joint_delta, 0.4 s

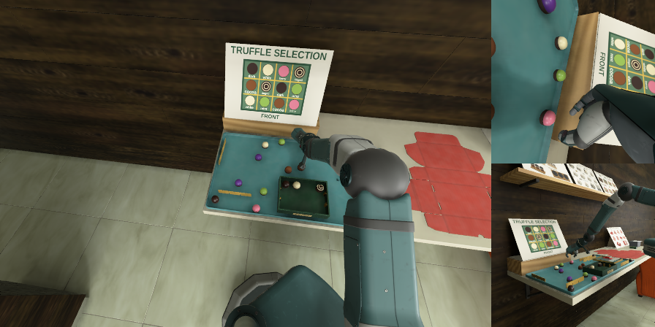R joints -51 59 83 -17 -58, 535 556 67, 69 4 -72, -6 100 0, 21, tips 15 22 124, 15 72 126, 6 43 74. Torso joints 710. Base. Head 55 58. Camera -21 230 797, 30 43 -85, 82 -57 0

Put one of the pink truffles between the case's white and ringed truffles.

R500536483481500498t500502500i499497499m500500500 B500500500 E499500
